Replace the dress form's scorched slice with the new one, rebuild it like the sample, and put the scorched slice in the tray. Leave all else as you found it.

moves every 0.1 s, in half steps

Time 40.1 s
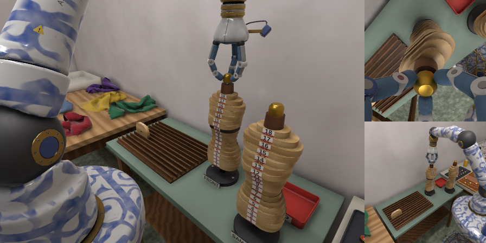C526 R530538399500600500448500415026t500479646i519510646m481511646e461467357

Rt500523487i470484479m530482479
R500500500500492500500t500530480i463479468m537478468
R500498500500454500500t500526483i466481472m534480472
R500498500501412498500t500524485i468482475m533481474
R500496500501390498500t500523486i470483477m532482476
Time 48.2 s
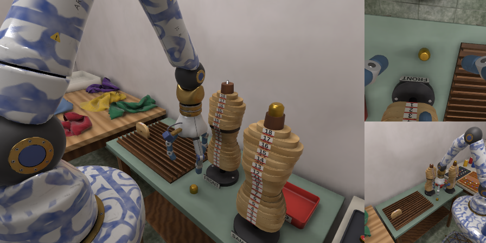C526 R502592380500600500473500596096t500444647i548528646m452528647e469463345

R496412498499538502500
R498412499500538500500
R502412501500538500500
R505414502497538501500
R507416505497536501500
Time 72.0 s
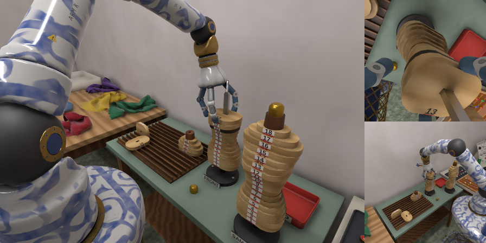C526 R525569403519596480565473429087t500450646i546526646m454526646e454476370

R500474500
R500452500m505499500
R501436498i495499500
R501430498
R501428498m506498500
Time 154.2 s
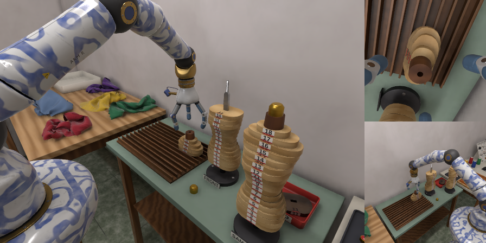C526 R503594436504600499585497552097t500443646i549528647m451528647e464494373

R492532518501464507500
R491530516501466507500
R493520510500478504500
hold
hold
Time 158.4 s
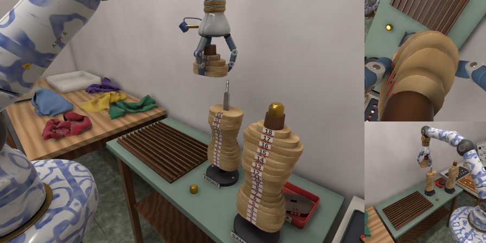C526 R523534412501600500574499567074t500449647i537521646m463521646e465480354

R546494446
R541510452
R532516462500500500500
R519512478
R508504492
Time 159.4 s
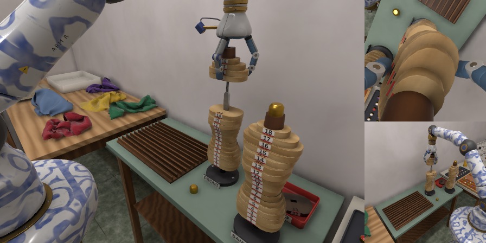C526 R533536401500600500574500567074t500449647i537521646m463521646e469482350

R503516503
R502514501
R498508499
hold
hold
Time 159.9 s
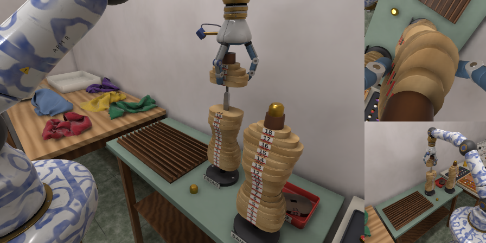C526 R533539401500600500574500567074t500449647i537521646m463521646e470482350

hold
R500510500
R500522500
R500530500
R500530500
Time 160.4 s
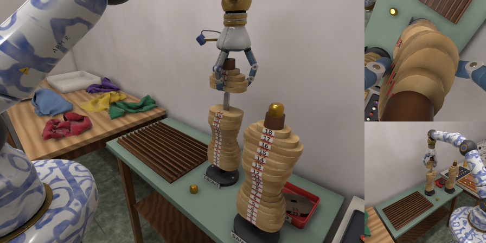C526 R533544402500600500574500567074t500449647i537521646m463521646e470482349

R500532500
R500534500
R500536500t500519497i494487498
R500538500
R501538498
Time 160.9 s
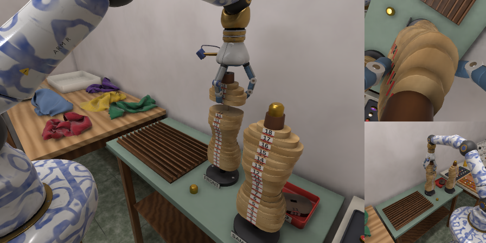C526 R533554402500600500574500568074t500449647i537521646m463521646e471483349

R501536498
R500534500
R500528500t500515498i494493499m506493499
R498518499t500505500i498497500m502497500
Rt500499500i501500500m499500500
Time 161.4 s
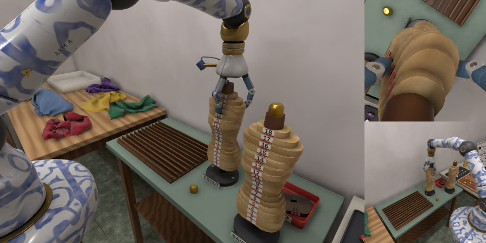C526 R533561402500600500574500568075t500449647i537522647m463522646e472484349

R500502500t500498500i501500500m499500500
Rt500498500i502500500m498500500
Rt500498500i503501500m498500500
Rt500495500i507503500m493503500
Rt500492500i512506500m487507500
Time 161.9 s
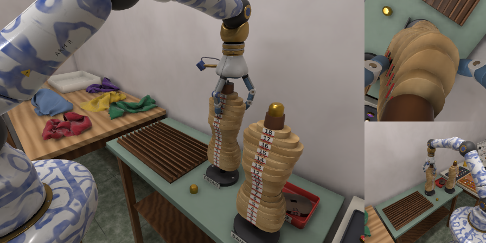C526 R533561402500600500574500568085t500444647i542524647m458524647e472484349

R500480500t500495500i509505500m490506500
R500436500t500499500i506504500m494504500
R485412489502494501500t500503500m499501500
R458424471500482500500
R434454451500472500500
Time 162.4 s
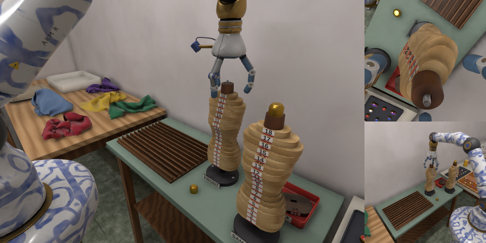C526 R528546398501600501568499573098t500442647i549528647m451528647e467477346

R417480441499466502500e439428436
R412498437499462502500
R416510439499462502500
R427518448499460502500t500505500i496498500m504498500
R442528459499460502500t500511500i491495500m509495500
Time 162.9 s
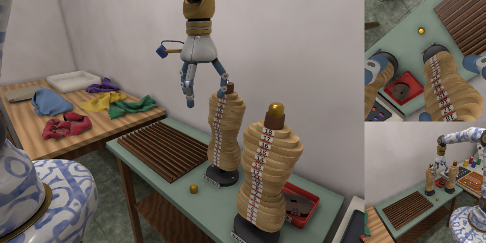C526 R507547383500600501539499592094t500445647i548528647m452528647e450461331

R460538472499460502500t500511500i490494500m510494500
R473546482499462502500t500508500i490494500m510494500
R483552488500462500500t500508500i490494500m510494500
R491558492500460500500t500511500i490494500m510494500
R493560495500460500500t500512500i490494500m510494500
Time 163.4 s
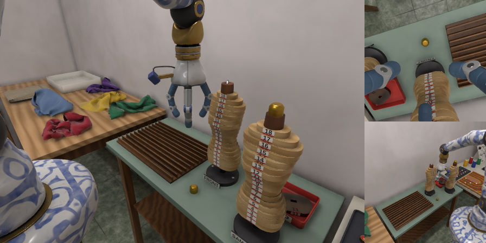C526 R501561379500600501504499600061t500461647i533519647m467519647e448460329

R497562497500462500500t500503499i496498499m504498499
R497562497500462500500t500507498i490494497m510495497
R499562497500462500500t500501500i499499500m501500500
R499564497501460498500t500507499i494496499m506497499
R500566500501460498500t500500501i502501502m498501502
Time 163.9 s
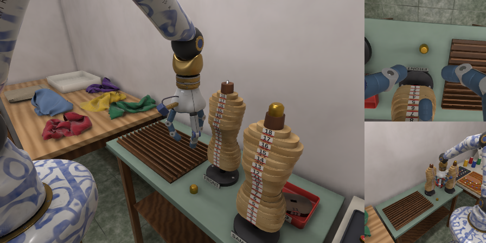C526 R501578378500600501468499595044t500469646i526514646m474515646e457465329

R500568500501462498500t500502500i497499500m502498500e543530501
R502570501498462499500t500499501i503502501m498501501e547534503
R502570501500462500500i502501500
R503570503501460498500
R503572503501460498500
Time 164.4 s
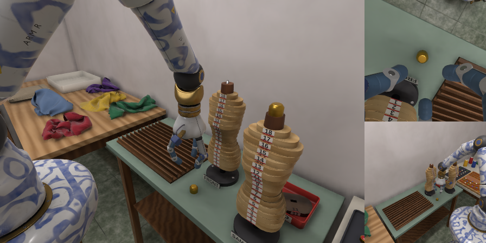C526 R501596379500600500437500578047t500468647i528516647m473516647e469474331

R503572503501462498500
R503572503500462500500
R504572502500462500500
R504558502501468498500
R502530501501482498500
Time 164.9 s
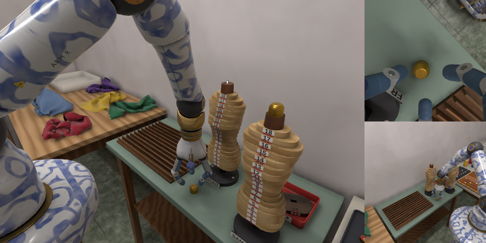C526 R502614380500600500416499554047t500468647i528516647m473516647e479486334

hold
hold
hold
R505524504
R509548508
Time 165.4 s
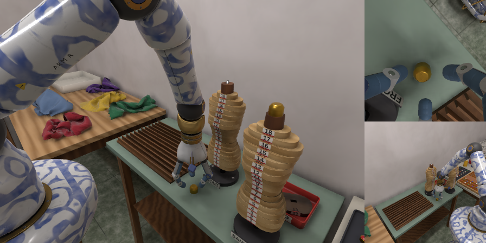C526 R503617380500600500415500553047t500468647i528516647m473516647e480488335

R509550508
R505534504t500503500i497499500m502499500
R500518500t500509500i493496500m507496500
R500508500t500512500i490494500m510494500
R500504500t500505498i495497498m505497498
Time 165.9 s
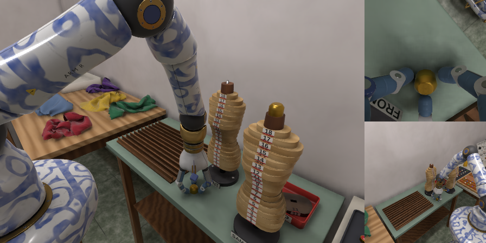C526 R504624381500600500415500553031t500478647i521512647m480512647e483494339

Rt500517492i479488489m521488489
R500502500t500503500i497499500m503498500
Rt500510497i488493495m512493495
Rt500523488i472484481m528484481
Rt500533477i461477464m539478464
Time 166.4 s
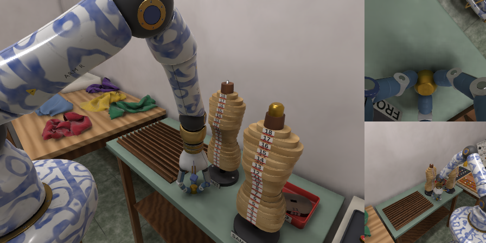C526 R504624381500600500415500553021t500482645i517510645m484509645e483494339

Rt500529481i465479470m535480470
Rt500526483i468481474m532482474
R500494500t500524486i469482477m531483477
R498458499500494500500i470482477m530483477
R498418499500486500500i469482477
R499396497500476500500
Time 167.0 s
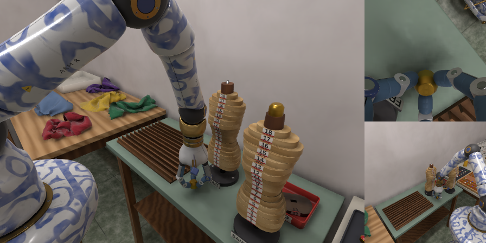C526 R503616381500600500413500549021t500482645i517510645m484509645e480489336

R501396498500468500500
R501400498500464500500
R500404500499464502500
R500404500499464502500
R503406499499464502500
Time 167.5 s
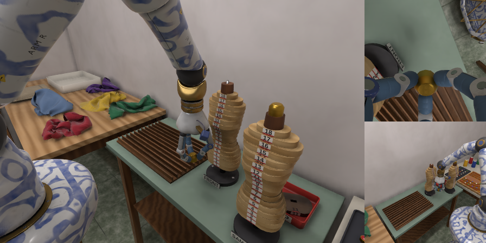C526 R504590381500600500402500521021t500482645i517510645m484509645e471476325

R501406498500462500500t500523487i470482478m530484478e472472464
R501408498500462500500e472476468
R504406500499464502500
R507406505499464502500
R515408511502464501500
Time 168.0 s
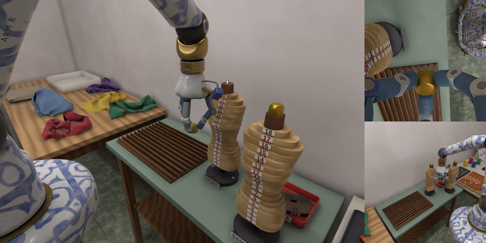C526 R504565381501600500401501487021t500482645i517510645m484509645e464469318

R526408516502464501500
R538412523500464500500
R547416532500464500500
R557422540500468500500
R564428543500470500500
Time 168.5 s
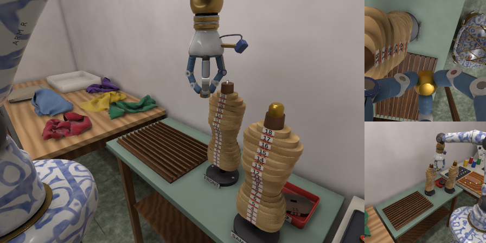C526 R515542387500600501410501457021t500482645i517510645m484509645e467472321

R565444546500472500500
R563464545500476500500
R554492541498484499500
R543514536499490497500
R523516521
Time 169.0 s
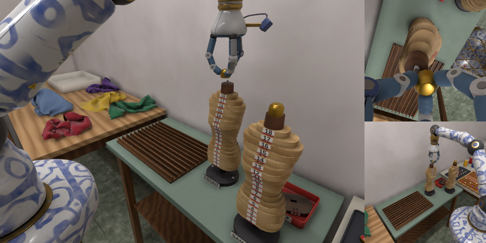C526 R529535398499600500419500441021t500482645i517510645m484509645e476484337

R509508508
Rt500522487i471483478m529485479
R500500500
R500500500
R501504503t500523487i470482478m530484478
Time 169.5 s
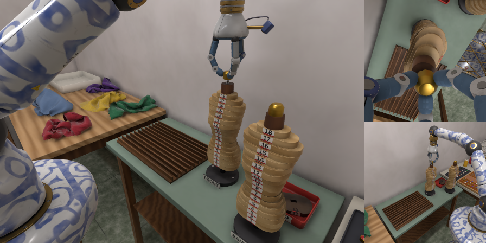C526 R530536399500600500420501440021t500482645i517510645m484510645e477485338

R502508505
R502510505
R500508500
R498506499
hold
hold
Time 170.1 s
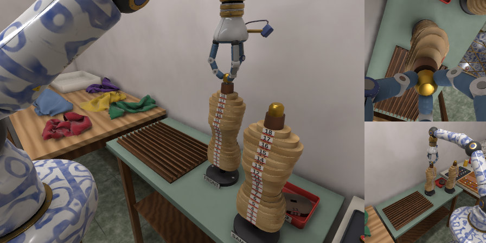C526 R530538399501600500420501441021t500482645i517509645m485510645e477486338

R500502500500546500500
R500502500500592500500t500522487i470483478m529484479
R500502500500614500500e493494506
R500502500501616503500
R500502500501616503500
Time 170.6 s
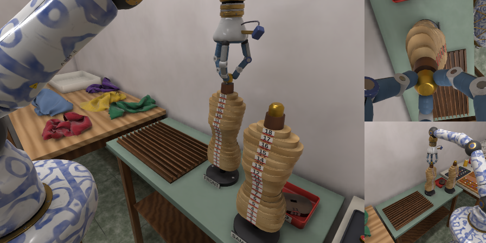C526 R531538399500600500400500509021t500482645i517509645m485510645e476484339

R500502500499616502500t500523486i469484477m529484478
R499502502500614500500
R499502502500614500500
R499502502499614502500t500524486i468483476m530483477
R499502502499616502500
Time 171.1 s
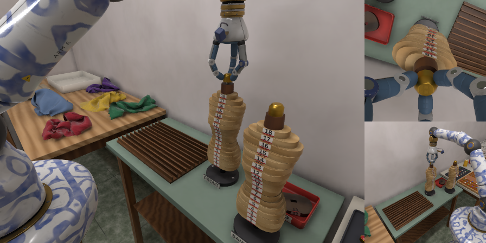C526 R531538399500600500457500590021t500482645i517509645m485509644e472481342

R499502502500616500500t500525485i467482475m532483476
R499502502500614500500e493494506
R498502504499614502500
R498502504499614502500
R498502504500614500500
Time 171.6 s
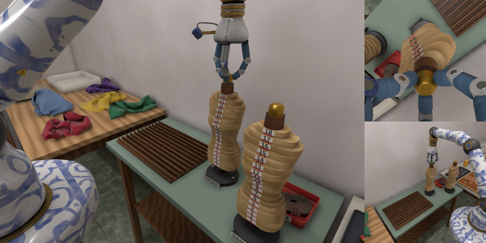C526 R531538399500600500555500583021t500482645i517509645m485509644e470480345

R500502504500616500500
R500502504500614500500
R500502504500614500500
R500502504500614500500
R501502503502614501500
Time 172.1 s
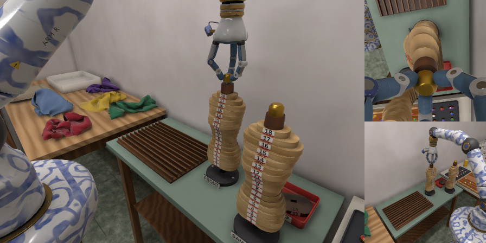C526 R530538399500600500600500494021t500482645i516509645m484509645e467478348

R501502503502614501500e497496507
R501502503499614502500
R503502503499614502500
R501502503500614500500
R501502503500614500500
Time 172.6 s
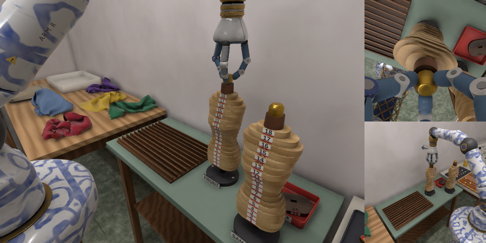C526 R530538399500600500546500411021t500482645i516510645m484509645e464477351

R501502503500616500500t500519490i475486483m525487483
R501502503499614502500t500507497i490495496m509495496
R501502503499600502500t500499500i500500501m500500501
R502502501500524500500t500499500i500501500m499500500
R502502501501440498500t500498500i501501500m499500500
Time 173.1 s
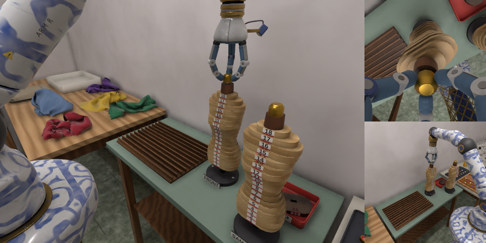C526 R530538399500600500470500405025t500480645i518511646m483511646e462477354

R502502501501394498500t500498500i501500499m499500499
R500502500500384500500t500494500i505501499m496503499e514502482
R500500500500384500500t500493501i506502500m494504500
R501500498501386498500t500494501i505503501m493505501
R500500500501386498500t500496501m496503501
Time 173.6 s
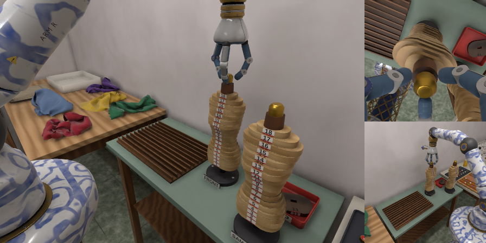C526 R531539399500600500564500423038t500473646i523513645m476514645e465477350

R500498500500386500500i502501501
R500500500500384500500t500498501m500500501
R500500500500386500500
R500500500500386500500
R500500500500386500500
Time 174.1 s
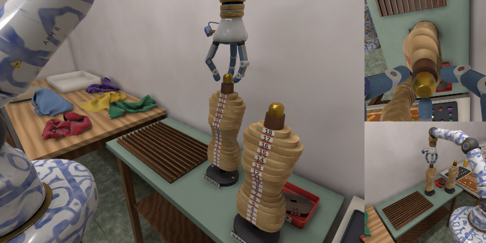C526 R531539399500600500599500516042t500471647i525514646m474515647e467478348

R500500500500386500500e513508481
R498498499500386500500
R501500498502386501500
R500500500502386501500
R500500500501386498500
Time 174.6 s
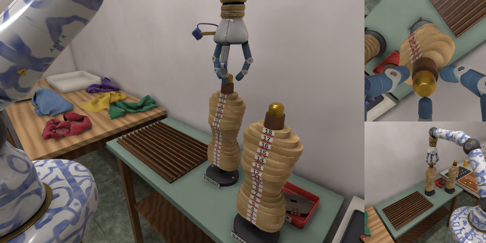C526 R531539399500600501537500593042t500470647i525514646m475515647e471480344

R500498500501386498500
R500500500500384500500
R500500500500384500500
R500500500501386498500
R498498499501386498500e513510486
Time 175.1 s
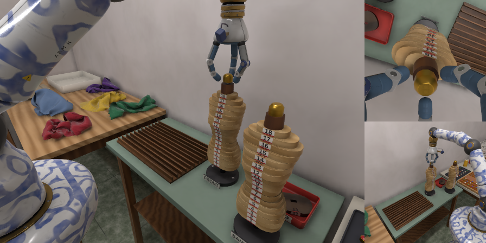C526 R531539399500600501438500579042t500470647i525514646m475515647e473482342

R498500499500386500500
R500502500500386500500
R500500500501386498500
R500500500501386498500t500503500i498499501m503498500
R500500500500386500500t500506500i494497501m505497500
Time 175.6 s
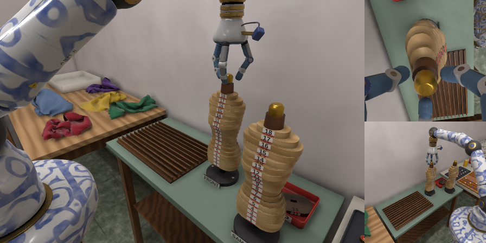C526 R530539399500600500401500487042t500471647i525514646m475515647e476484339

R500500500500394500500i491495500
R500498500500430500500t500506500i495497500m505497500
Rt500506500i496498500m505497500
Rt500504499i495497498m505497498
Rt500511494i484491491m515492492
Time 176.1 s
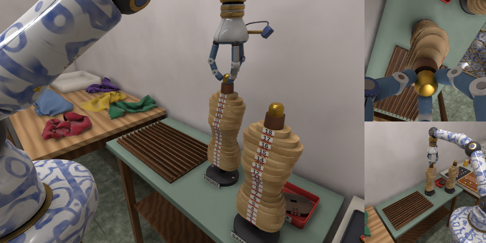C526 R531539399500600500420500440025t500480647i518511647m482510647e477486338

R500500500500508500500t500501500i498499499m502499500
R500500500500546500500i498498499m501499500e499498497
R500498500500588500500t500506498i490494496m508495497
R500500500500610500500t500514493i481490490m517490490
R499500502500614500500t500515492i479490489m518488489
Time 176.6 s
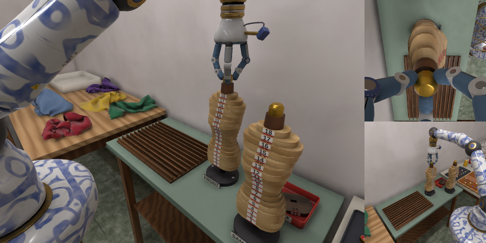C526 R531539399500600500401500488022t500481646i518509646m484510646e476485339

R500498500500614500500t500512495i482493491m514490492
R500498500500614500500t500510495i483494492m512491493
R499498502499614502500i483495492e492494509
R499498502499616502500t500510496i484495493m512491494
R499498502499616502500m511492494
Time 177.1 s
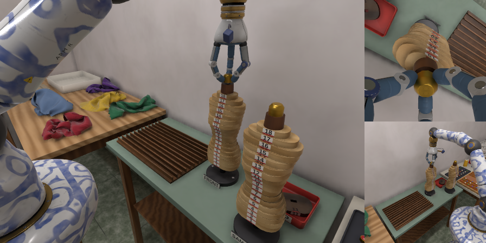C526 R531539399500600501440499580022t500481646i518508646m484509646e473482341

R499498502500614500500t500511495i483495492m512492493
R499498502500614500500
R499498502499614502500t500510495i484496493m511493494
R499498502499614502500t500510496i485497494m511493495e493498510
R499498502500614500500
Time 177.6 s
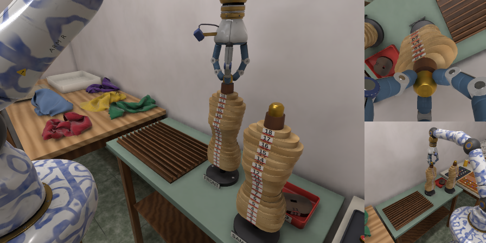C526 R531539399500600500538500593022t500481646i517508646m483508646e470480344

R499498502500614500500t500511495m512494494
R499498502499614502500
R501498503499614502500t500509496i487496494m512494494
R501498503500614500500i488497495m511495495
R499498502500614500500
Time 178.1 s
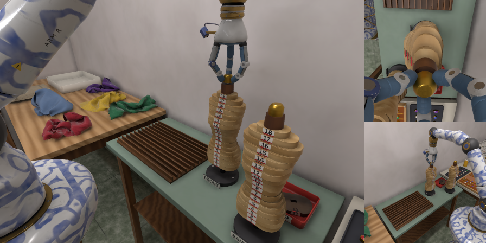C526 R530539399500600500599500515022t500481646i516509646m482509646e467478347

R499498502500614500500i489497495
R501498503499614502500
R501498503500614500500e496500509
R502500501500614500500
R500498500500616500500
